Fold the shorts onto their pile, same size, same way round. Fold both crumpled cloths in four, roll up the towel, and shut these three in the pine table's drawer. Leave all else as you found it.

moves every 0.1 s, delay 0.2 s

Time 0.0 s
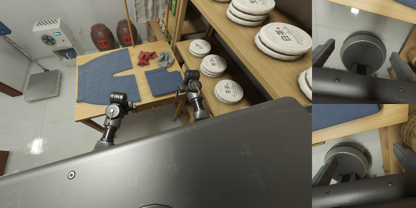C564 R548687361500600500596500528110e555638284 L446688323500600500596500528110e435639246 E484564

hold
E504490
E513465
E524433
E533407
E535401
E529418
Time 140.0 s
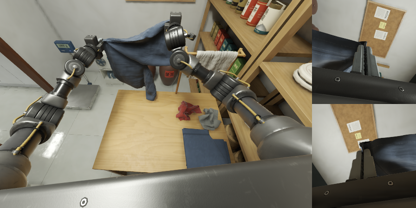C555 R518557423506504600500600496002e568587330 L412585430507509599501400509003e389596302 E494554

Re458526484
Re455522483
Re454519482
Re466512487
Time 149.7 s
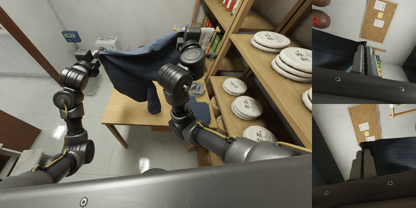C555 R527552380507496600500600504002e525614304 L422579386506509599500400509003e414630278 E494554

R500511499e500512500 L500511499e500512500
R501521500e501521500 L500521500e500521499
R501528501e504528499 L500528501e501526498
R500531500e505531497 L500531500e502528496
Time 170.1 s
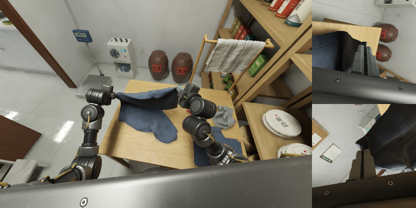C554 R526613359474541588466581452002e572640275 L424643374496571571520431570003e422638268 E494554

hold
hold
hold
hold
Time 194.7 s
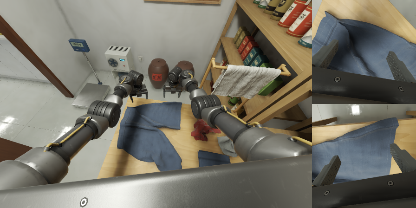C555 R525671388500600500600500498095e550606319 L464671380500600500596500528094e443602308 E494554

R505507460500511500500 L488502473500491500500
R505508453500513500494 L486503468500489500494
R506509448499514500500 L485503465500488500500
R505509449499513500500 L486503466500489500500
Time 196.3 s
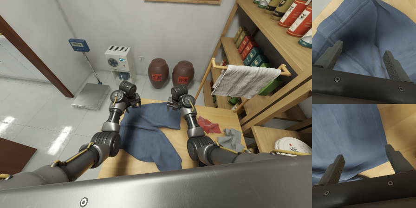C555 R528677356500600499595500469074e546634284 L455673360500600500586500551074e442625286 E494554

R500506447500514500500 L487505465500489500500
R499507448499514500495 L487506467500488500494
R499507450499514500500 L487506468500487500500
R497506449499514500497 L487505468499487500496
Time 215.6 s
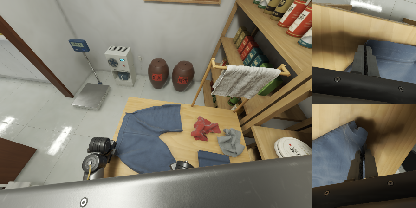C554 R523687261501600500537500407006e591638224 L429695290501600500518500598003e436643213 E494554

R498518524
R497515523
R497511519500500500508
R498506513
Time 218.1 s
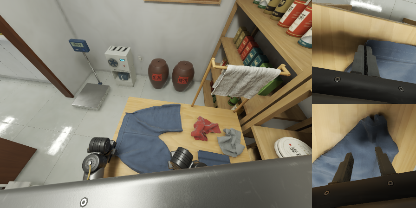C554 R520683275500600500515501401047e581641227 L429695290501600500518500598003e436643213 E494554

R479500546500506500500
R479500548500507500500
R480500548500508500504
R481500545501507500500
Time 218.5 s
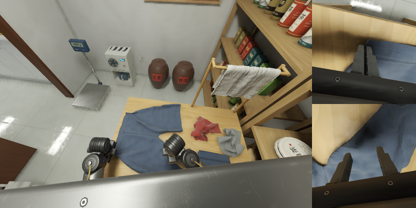C554 R514683289500600500509500400049e571644234 L429695290501600500518500598003e436643213 E494554

R481500543501507500500
R482500540501507500500
R483500539500508500504
R485500537500507500500
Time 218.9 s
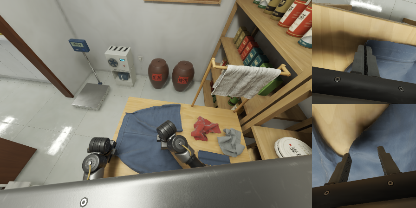C555 R507683305500600500499500400053e559645248 L429695290501600500518500598003e436643212 E494554

R486501534500507500500
R487501533501507500500
R487502531501507500503
R488506529501505500500
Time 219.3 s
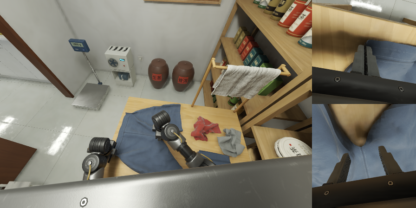C555 R501683319500600500489500401057e550643259 L429695290501600500518500598003e436643212 E494554

R489512526500504500500
R492520522
R493525517
R496523510
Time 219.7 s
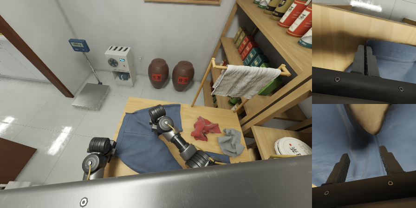C555 R496686330500600500483500402060e544640268 L429695290501600500518500598003e436643212 E494554

R497515506
R499507503
hold
hold
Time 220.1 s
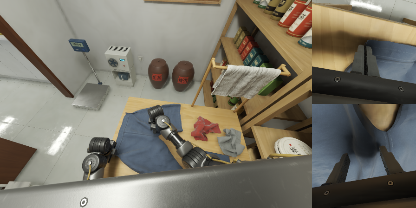C555 R495694334500600500482500402060e540639271 L429695290501600500518500598003e436643212 E494554

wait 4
R501500499
hold
hold
hold
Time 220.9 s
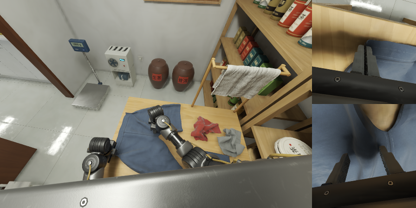C555 R495694334500600500482500402060e540639271 L429695290501600500518500598003e436643212 E494554

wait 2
R499501500
hold
R500502500
hold
R501502500
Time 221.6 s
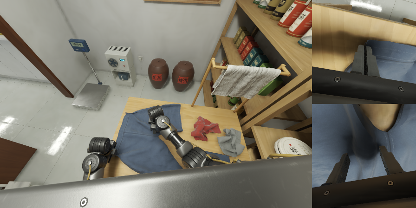C555 R495694334500600500482500402060e540639271 L429695290501600500518500598003e436643213 E494554

R500502500
R500502500
R500502500
R500502500
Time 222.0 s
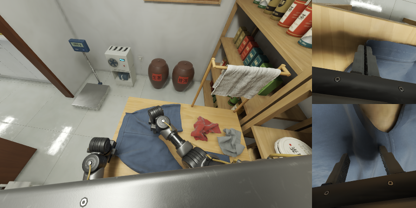C555 R495695334500600500482500402060e540639271 L429695290501600500518500598003e436643213 E494554

hold
R500502500
R500502500
hold
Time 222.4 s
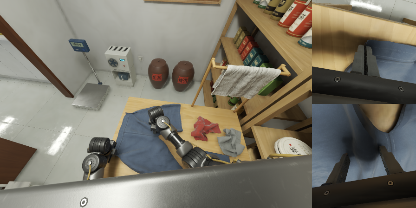C555 R495696334500600500482500402060e540639271 L429695290501600500518500598003e436643212 E494554

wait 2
R500501500
hold
R500502500
hold
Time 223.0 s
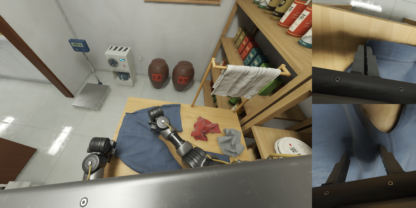C555 R495696334500600500482500402060e540639271 L429695290501600500518500598003e436643213 E494554

R500502500
R500502500
R500502500
R500502500
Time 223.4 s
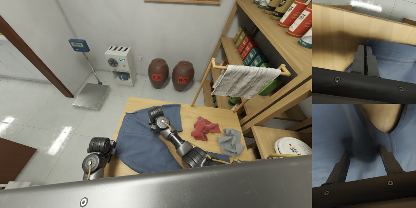C555 R495697334500600500482500402060e540639271 L429695290501600500518500598003e436643213 E494554

hold
hold
hold
hold
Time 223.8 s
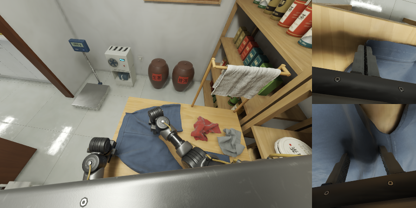C555 R495698334500600500482500402060e540639271 L429695290501600500518500598003e436643213 E494554

R500501499
hold
R500502500
hold
R500502500
R500502500
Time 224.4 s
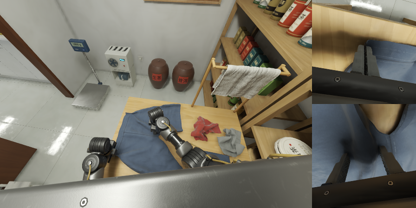C555 R495698334500600500482500402060e540639271 L429695290501600500518500598003e436643213 E494554

hold
R500501500
hold
hold
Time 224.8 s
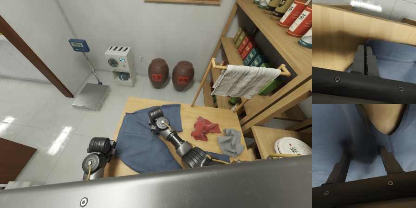C555 R495699334500600500482500402060e539639271 L429695290501600500518500598003e436643213 E494554

R500501500
R500501500500500500510
R500502500
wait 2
R500501499500500500510
hold
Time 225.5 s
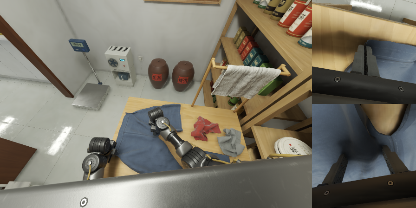C554 R495699334500600500482500402070e539639271 L429695290501600500518500598003e436643213 E494554

hold
hold
R501502499500500500510
hold
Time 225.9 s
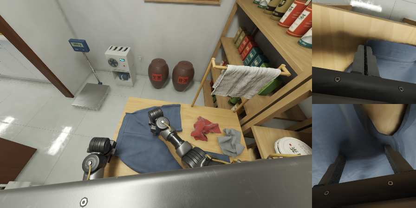C555 R495699334500600500482500402079e539639271 L429695290501600500518500598003e436643213 E494554

hold
hold
R500501500500500500510
hold
R500502499
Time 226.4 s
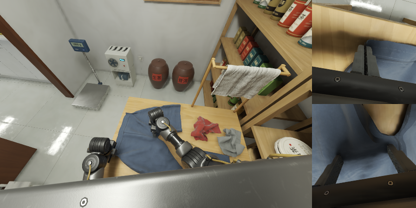C554 R495699334500600500482500402089e539639271 L429695290501600500518500598003e436643213 E494554

hold
R500501499500500499510
hold
R501502500
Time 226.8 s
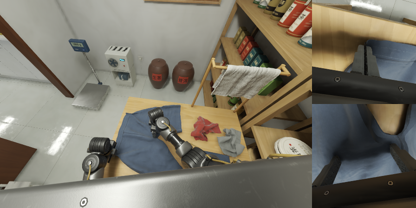C554 R495699334500600500482500402105e539639271 L429695290501600500518500598003e436643213 E494554

hold
hold
hold
R500495499500500500497
R501489499500500500490
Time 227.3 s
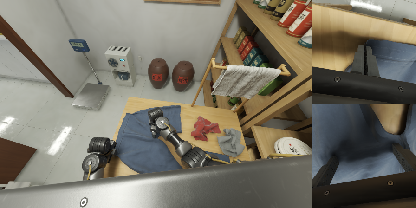C554 R495699335500600500482500402108e539638271 L429695290501600500518500598003e436643213 E494554

R501479498501500500490
R502470497501500500494
R501464495
R502465494500500500488
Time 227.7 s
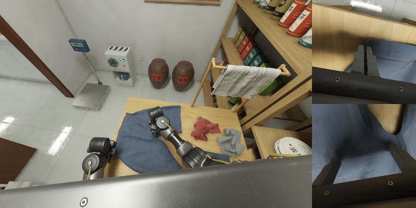C555 R495696334500600500482500402098e540639271 L429695290501600500518500598003e436643212 E494554

R502477492499497500500
R504490491499495500494
R505499488499492500500
R506500485500491500495
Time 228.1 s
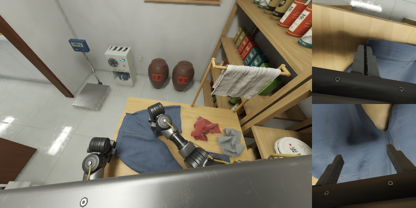C554 R496683332500600501483501401086e543639271 L429695290501600500518500598003e436643213 E494554

R506500480500490500500
R507500477500491500495
R509501474500491500500
R511501471500490500495
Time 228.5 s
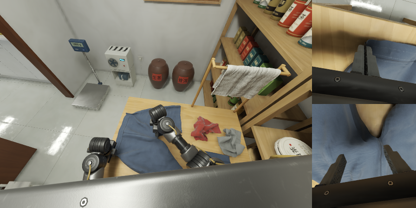C555 R498683326500600501494500400075e545641266 L429695290501600500518500598003e436643212 E494554

R512501468500490500500
R513501465500491500495
R513501462500491500500
R514502459499491500495e521503467
